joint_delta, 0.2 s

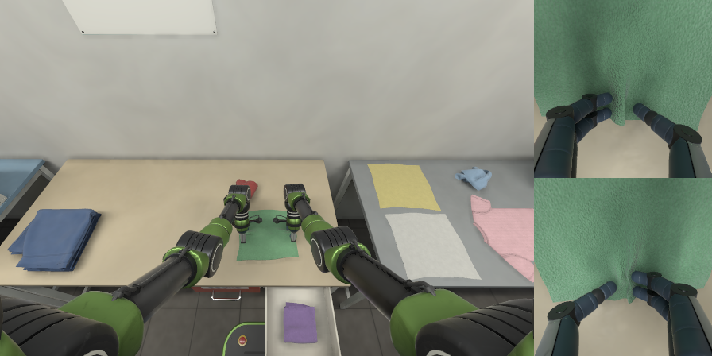R joints -12 33 33 6 -105 9, 538 -111 797, 1 0 -100, 100 4 1, 20, tips 0 -17 141, 12 20 144, -12 20 144. L joints -12 31 36 10 -106 14, 532 105 797, 1 0 -100, -100 -4 -1, 28, tips 0 22 143, 12 -23 145, -12 -22 145. Torso joints 746. Base. Head 0 52. Camera 110 0 1745, 62 0 -78, 0 -100 0

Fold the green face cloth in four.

R500496506500500500480t500516494i500485495m500485495 L499496504500501501472t500478492i500519494m500518494 B500500500 E501500
